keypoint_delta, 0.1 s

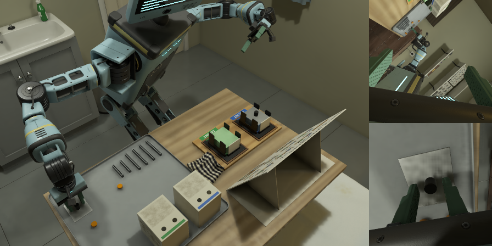R -432 999 629, -1 100 1, -75 0 -66, 36. L 276 774 1323, -52 20 -83, 38 -81 -44, 110. Base. Camera 1029, -3 69 72, 100 4 0

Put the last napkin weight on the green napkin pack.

R500509501500499499500499499 L500500500 B500500500
